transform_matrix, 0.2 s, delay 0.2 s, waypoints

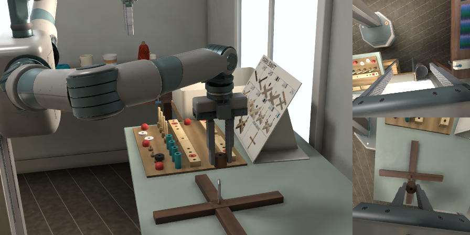R 557 -451 161, 0 0 -100, 100 1 0, 32. L 424 541 345, 0 0 -100, 0 100 0, 128. Base. Camera 267 -1494 673, 16 93 -34, 98 -18 -4
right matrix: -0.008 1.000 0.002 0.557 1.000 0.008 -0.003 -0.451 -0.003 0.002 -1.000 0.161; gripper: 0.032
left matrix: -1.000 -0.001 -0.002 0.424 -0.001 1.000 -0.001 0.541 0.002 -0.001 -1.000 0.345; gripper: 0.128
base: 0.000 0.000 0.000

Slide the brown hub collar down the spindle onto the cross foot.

right matrix: 0.002 1.000 -0.003 0.554 1.000 -0.002 -0.003 -0.441 -0.003 -0.003 -1.000 0.136; gripper: 0.022
left matrix: -1.000 -0.001 -0.001 0.424 -0.001 1.000 -0.001 0.541 0.001 -0.001 -1.000 0.345
base: 0.000 0.000 0.001
